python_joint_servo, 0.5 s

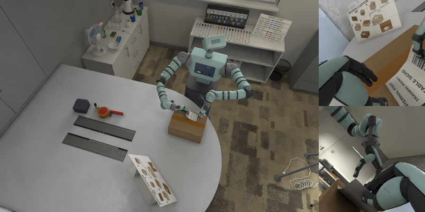R joints 56 36 -45 70 -54 67 80, 512 -13 1216, -3 76 -65, -3 65 76, 0, tips 13 35 103, 18 43 104, 3 44 105. L joints 88 58 -79 113 79 -77 113, 506 95 1229, 7 -22 -97, -100 -6 -6, 32, tips 13 -17 104, 18 -62 106, 4 -62 105. Torso joints 434. Base. Camera 1522 171 2758, -52 -23 -82, -38 92 -2
right.servo_j([0.984, 0.623, -0.788, 1.225, -0.945, 1.178, 1.394])
right.gripper.move(0.000)
right.move_thumb(0.013, 0.035, 0.103)
right.move_index(0.018, 0.043, 0.104)
right.move_middle(0.003, 0.044, 0.105)
left.servo_j([1.538, 1.009, -1.380, 1.965, 1.375, -1.337, 1.966])
left.gripper.move(0.032)
left.move_thumb(0.013, -0.017, 0.104)
left.move_index(0.018, -0.062, 0.106)
left.move_middle(0.004, -0.062, 0.105)
torso.move(0.434)
base.move(0.000, 0.000, 0.000)

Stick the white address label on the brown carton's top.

right.servo_j([0.961, 0.636, -0.800, 1.208, -0.953, 1.207, 1.344])
right.move_thumb(0.015, 0.046, 0.099)
right.move_index(0.017, 0.035, 0.101)
right.move_middle(0.004, 0.040, 0.103)
left.servo_j([1.516, 0.905, -1.403, 1.929, 1.305, -1.359, 2.045])
left.move_thumb(0.013, -0.016, 0.104)
left.move_index(0.018, -0.061, 0.105)
left.move_middle(0.003, -0.062, 0.105)
